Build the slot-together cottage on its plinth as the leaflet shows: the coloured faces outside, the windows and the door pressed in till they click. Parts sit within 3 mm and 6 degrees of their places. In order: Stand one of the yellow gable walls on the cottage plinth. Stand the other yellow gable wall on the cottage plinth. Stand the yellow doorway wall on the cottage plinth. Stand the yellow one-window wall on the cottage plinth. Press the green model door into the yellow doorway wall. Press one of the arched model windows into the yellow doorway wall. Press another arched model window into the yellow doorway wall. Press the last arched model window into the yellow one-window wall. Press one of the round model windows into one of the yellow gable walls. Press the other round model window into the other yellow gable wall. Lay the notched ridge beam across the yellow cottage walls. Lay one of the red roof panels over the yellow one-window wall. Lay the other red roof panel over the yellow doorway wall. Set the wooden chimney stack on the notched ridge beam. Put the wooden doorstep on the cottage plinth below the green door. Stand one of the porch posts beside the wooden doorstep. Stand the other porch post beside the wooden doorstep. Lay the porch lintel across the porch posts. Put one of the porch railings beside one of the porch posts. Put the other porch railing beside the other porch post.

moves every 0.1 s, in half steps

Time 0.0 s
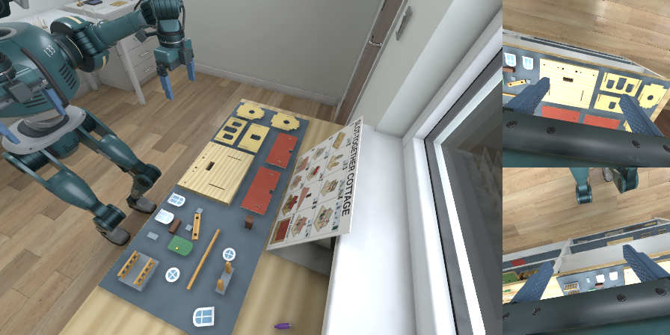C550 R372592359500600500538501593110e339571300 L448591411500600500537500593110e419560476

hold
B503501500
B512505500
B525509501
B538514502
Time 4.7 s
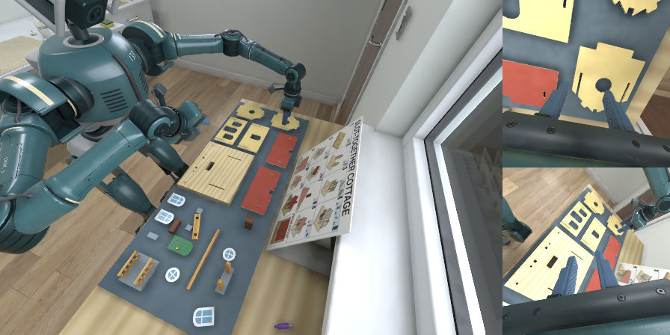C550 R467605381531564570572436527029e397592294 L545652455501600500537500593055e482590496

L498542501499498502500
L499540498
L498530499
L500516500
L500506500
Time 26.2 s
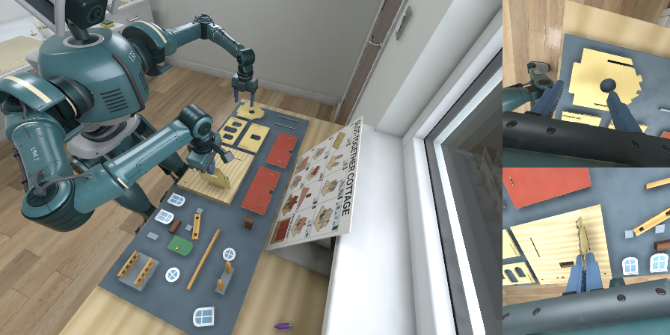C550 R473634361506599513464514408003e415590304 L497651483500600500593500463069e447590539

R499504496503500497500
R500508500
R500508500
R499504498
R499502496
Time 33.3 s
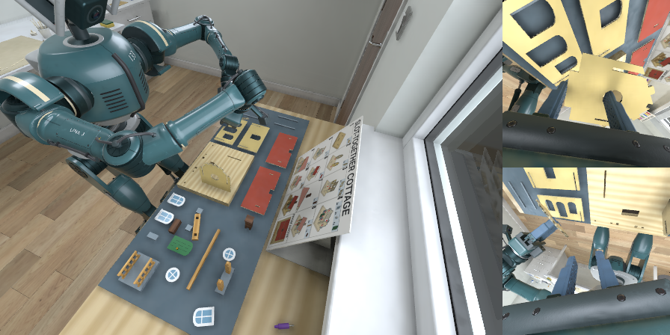C550 R482609396466580550476544413030e438587334 L481639433501572431548439437057e449592538

L460466389449542502500e557524459
L465470406457536502500
L472480433468526503500
L483486457480518504500
L492492479490508503500
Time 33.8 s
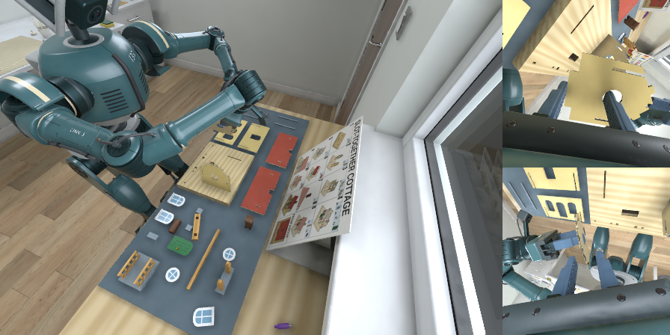C550 R482609396467580550476544413030e438587333 L473632411476545414533420449057e461599528

hold
hold
hold
R498512507
R494526516500502500500
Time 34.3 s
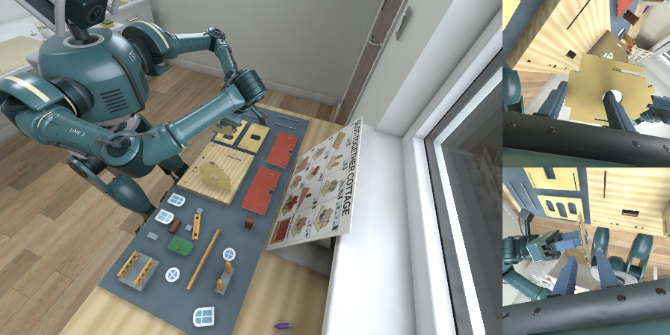C550 R482610396467580550476544413030e438587333 L472631410475543413533420450057e461599528

R489540526
R486546529
R488536522
R491522513
hold
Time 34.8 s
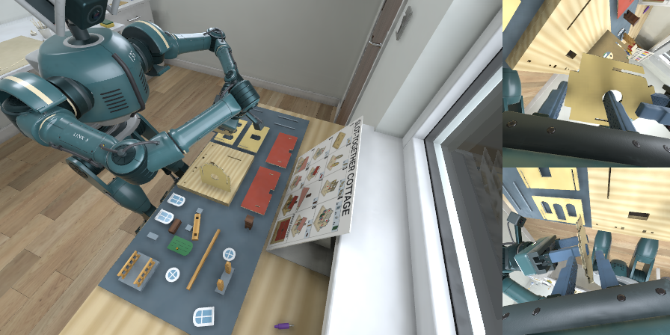C550 R479619402467580550476544414030e437593333 L472631410475543413533420450057e461599528

hold
R500500500
R500500500500500500470
hold
hold
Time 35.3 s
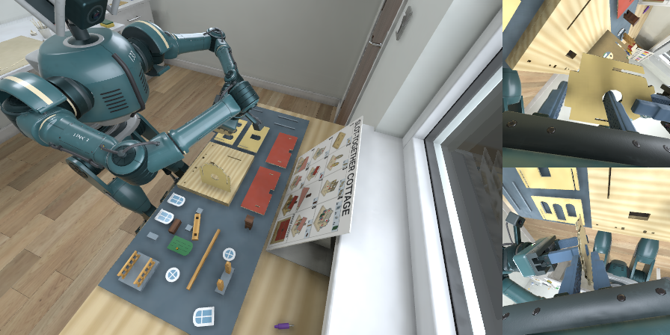C550 R479619402467580550476544414012e437593333 L472631410475543413533420450057e461599528

hold
hold
hold
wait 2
L500500500498500501515
L500500500498500501510
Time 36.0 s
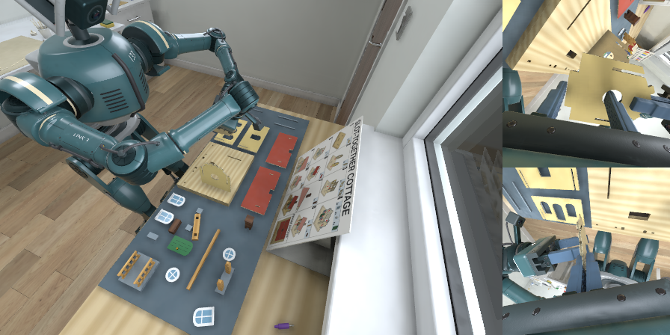C550 R479619402467580550475544413003e437593333 L472631410474543414533420450064e461599528

hold
hold
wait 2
L501498504
L503494512
L507488525
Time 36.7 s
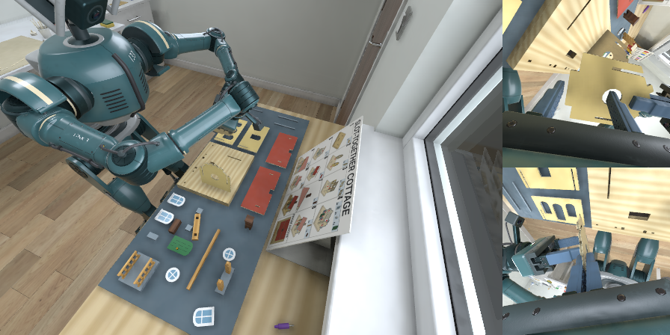C550 R479619402467580550476544414003e437593333 L473631411475543413533420450067e460599529

L514484540
R502502501496500499500 L521486558
R506508500488502495500 L530490575
R513514502474506491500 L535496584
R521520502461510486500 L533502580
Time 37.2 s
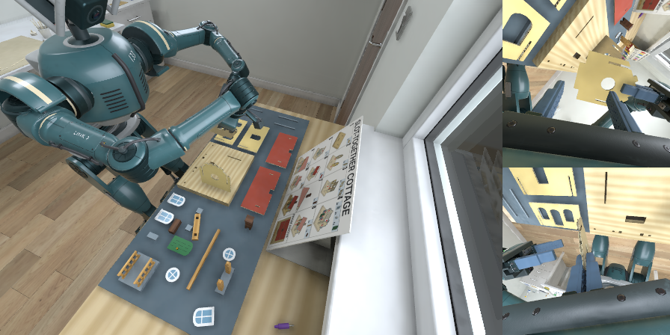C550 R480621402471585543475537410003e438591334 L479628427475543413533420450067e451595537

R528526502449512481500 L527506565
R534530501439514476500 L520506546
R534528501437514477500 L512504528
R529524500443512481500
R523520500456510486500
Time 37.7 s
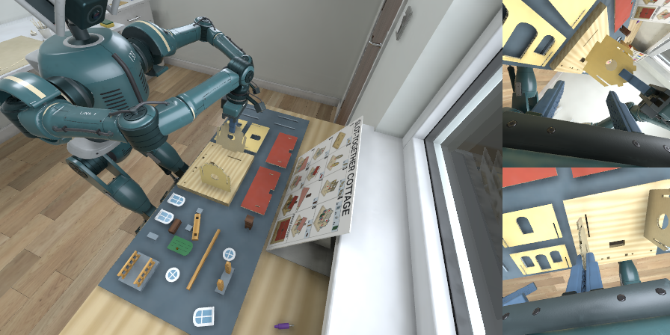C550 R488627402490599496467493406003e442579350 L483629438475543413533420451067e447593539

R514514498472506489500
R508512498486504494500
R502516501
R500516500
hold
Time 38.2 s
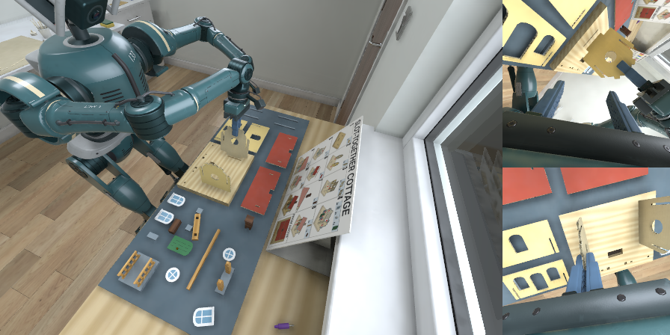C550 R490631402495598483464482409003e443579355 L483629438474543413533420450067e447593539

hold
hold
R501500502
R501504502
R501510502498500499500
R501512502
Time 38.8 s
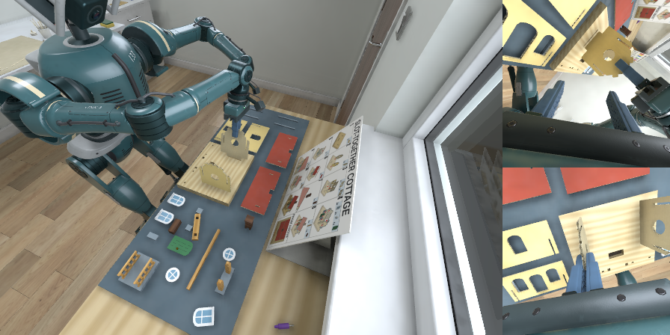C550 R490633402495598482463482409003e443579355 L483629438474543413533420450067e447593539

R501510502
R502508499
R502506499
hold
R501506504
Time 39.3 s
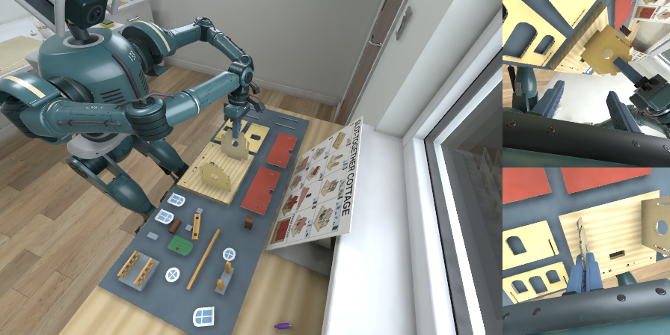C550 R491634402495598482464482409003e443580356 L483629438474543413533420450067e447593539

R501506504501500498500
R501506502505500496500
R499504496511500495500
R498504494513500494500
R498504494513500494500
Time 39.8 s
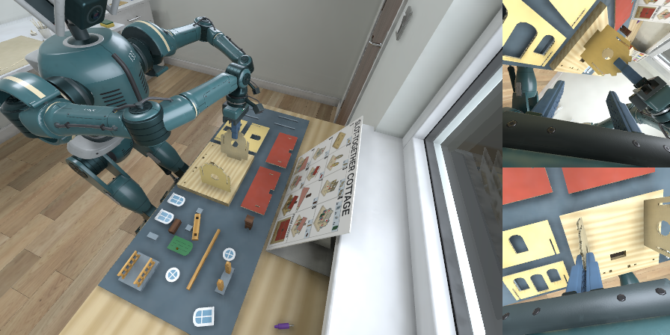C550 R490634401497599487463487408003e443580352 L483629438474543413533420450067e447593539

R498506494513500494500
R498506494513500494500
R498506492513500494500
R498506492511500495500
R498508494509500495500
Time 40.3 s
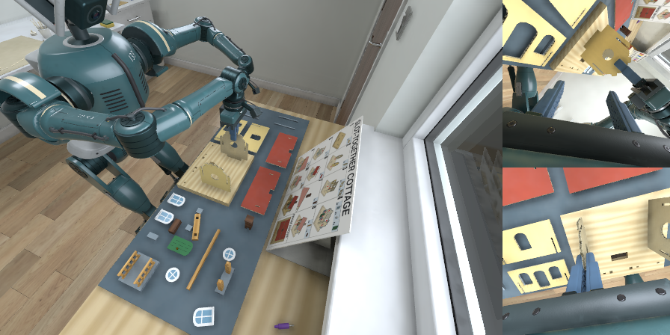C550 R489634399501600497463497407003e441581344 L483629438474543413533420450067e447593539

R499510496
R501514498
R502516499
R501500502
R501500502
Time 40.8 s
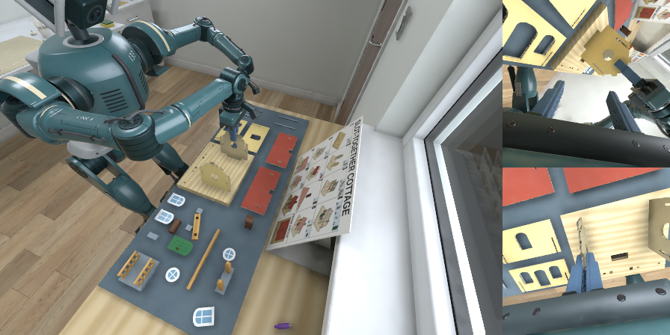C550 R489633399502600498463499407003e441582342 L483629438474543413533420450067e447593539

hold
hold
hold
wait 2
R503500503494500502500
R504500507490502503500
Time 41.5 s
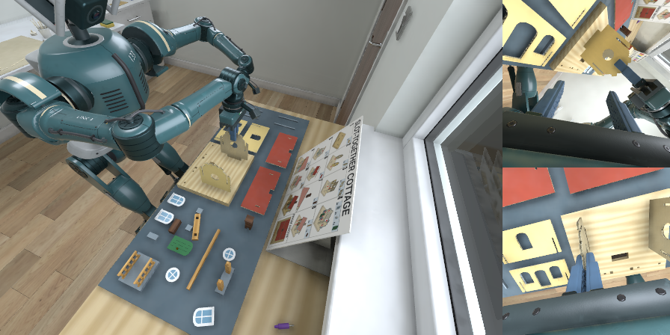C550 R489634399501600497463498407003e441581343 L483629438474543413533420450067e447593539

R505500509488502503500
R505498509488500503500
R502498508489500505500
R502498508489500505500
R504498507488500503500
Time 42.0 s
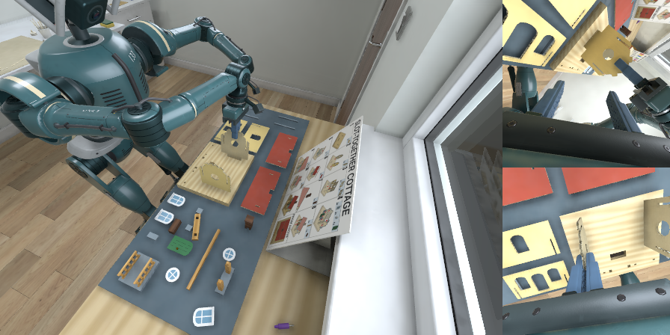C550 R490633401497599487463486408003e443580352 L483629438474543413533420450067e447593539

R504500505492500502500
R501504504496500501500
R500508500
R500506500
R501504502
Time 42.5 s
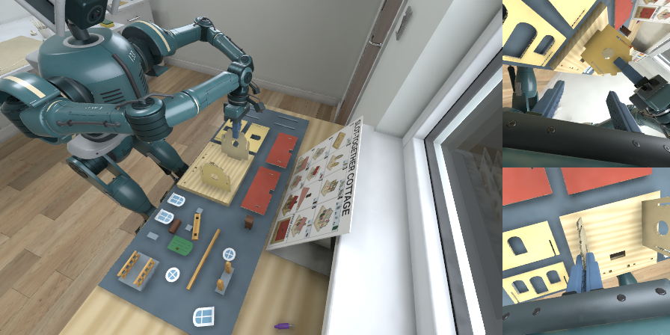C550 R491634402496598483463483409003e443580355 L483629438474543413533420450067e447593539

R504504505
R503504503504500499500
R499504498509500495500
R498500494511500495500
R498500494513500494500
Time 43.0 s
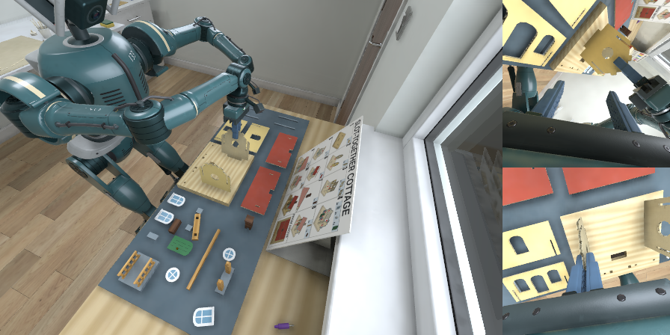C550 R491634402497599486463486408003e443580352 L483629438474543413533420450067e447593539

R498502494511500495500
R498502494511500495500
R498502492511500495500
R498502492511500495500
R498502492511500495500
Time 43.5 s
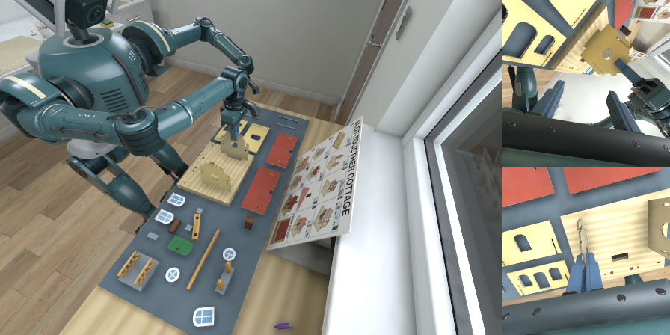C550 R490634400501600495463496407003e441581344 L483629438474543413533420450067e447593539

R498504494510500497500
R501506496
R501510498
R502512499
R502510499
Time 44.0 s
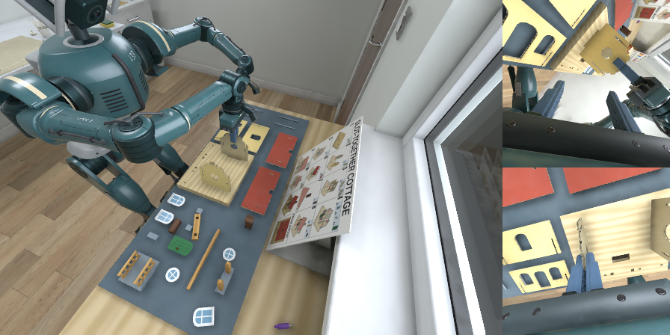C550 R489635399502600499463500407003e440583341 L483629438474543413533420450067e447593539

R500506500499500498500
R500506500
R502506499
R502506499
hold
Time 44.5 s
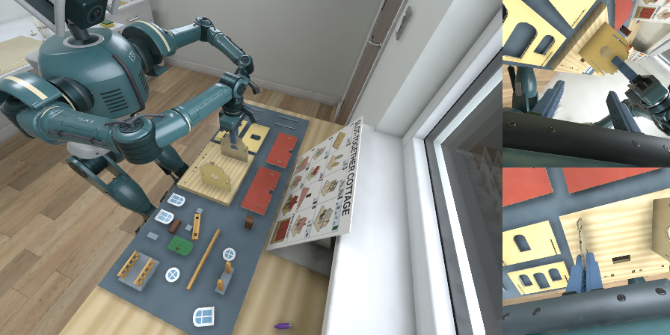C550 R489637399502600499463500407003e440583341 L483629438474543413533420450067e447593539

R500506500
hold
hold
R500500500500500500500
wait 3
R500500500500500500518
hold
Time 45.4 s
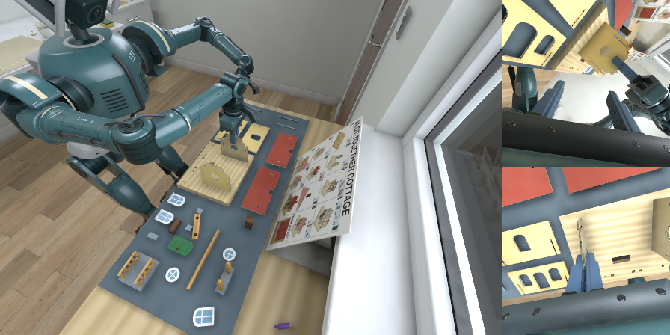C550 R489637399502600499463500407008e440583341 L483629438474543413533420450067e447593539

hold
hold
hold
hold
L500502500504500499500
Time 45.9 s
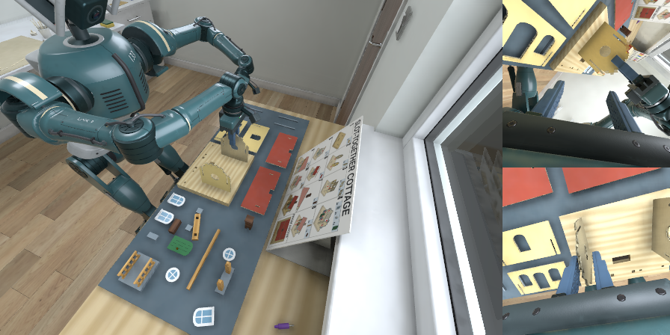C550 R489637399502600499463500407021e440583341 L483629438474543413533420450067e447593539

L501504502512498497500
R500498500 L500506500521498494533
R500492500499500498500 L499510502537496491500
R500478500 L499516502551494489500
R499460498 L501520504563488488500
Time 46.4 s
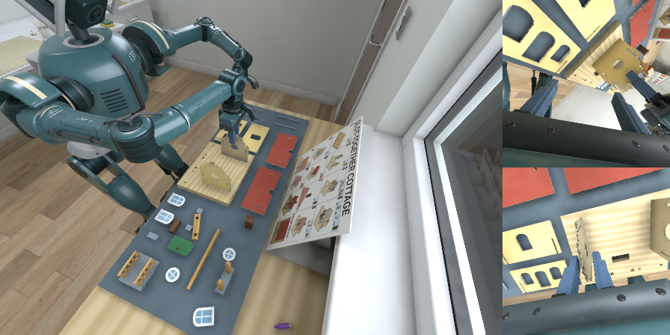C550 R489633399503600499463500407021e440582341 L483632439482570431530437429089e449592538

R500444492500494500509 L501524502569480488500
R500434477502484499500 L500528500570470490500
R500432456506470498500 L499532498565462494500
R503438432510454499500 L496536493558452498500
R505444415516442499500 L492538488549442503500e569506422
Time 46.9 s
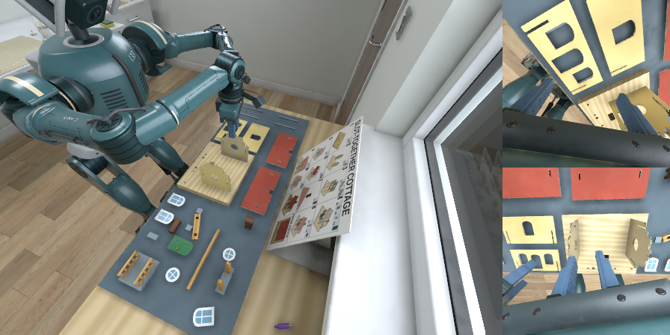C550 R490617388503600505488505401030e437576334 L483640438501597478555481419100e465595525

R504448407528436502500 L486540481540434507500
R502454412539436505500 L486540479529432508500
R499460425551444510500 L484540480519438507500
R495464441561452516500 L486532481512448505500
R494468458567464524500e506524507 L490522486505462503500
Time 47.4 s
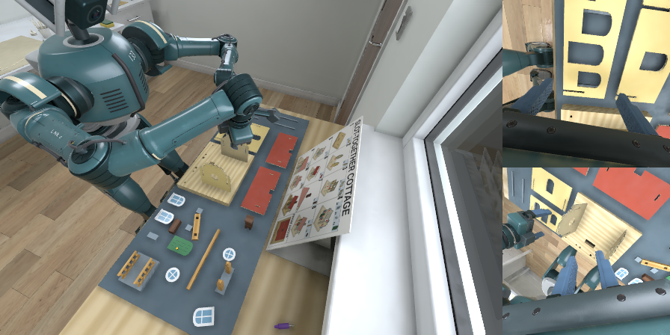C550 R489605368483588545533548419030e430580321 L479649433501600499590499457100e476599509

R493474475562474526500e517512522 L495514491502476501500
R495482489545484520500
R497490497531492514500
R498494499523496514500e507490517
R498494499520496513500e504468515
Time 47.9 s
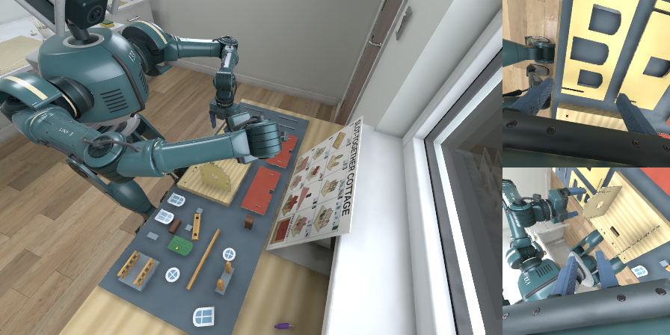C550 R488602366464562569529578445030e434582327 L479651432500600499593499463100e476600508

R498492499517496510500e505462517
R500496500512498507500e503474516
R501496502509500504500e503476512
R497500505507498504500e503472516
R496498501507500504500e503466518
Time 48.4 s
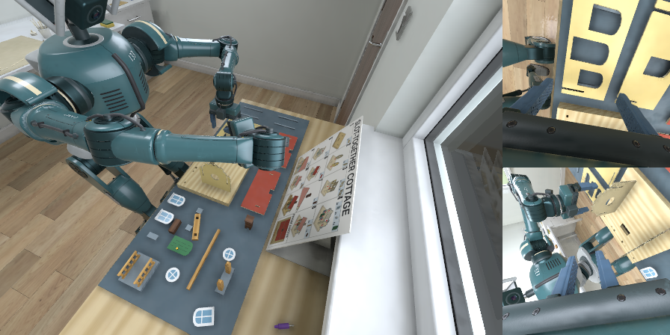C550 R487601366459553575526585454030e435574331 L479651432500600499593499463100e476600508

R501496496505502503500e499472519
Re501486512
hold
R500500500500500500500
hold
hold
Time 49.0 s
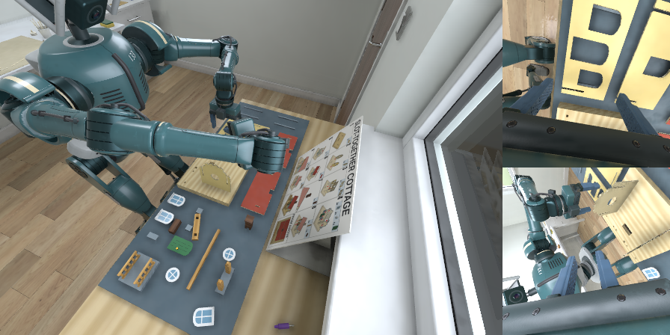C550 R488600365460551576525586455030e435570333 L479651432500600499593499463100e476600508

L500518500
L500534500499498498500
L500544500
L500542500
L500532500
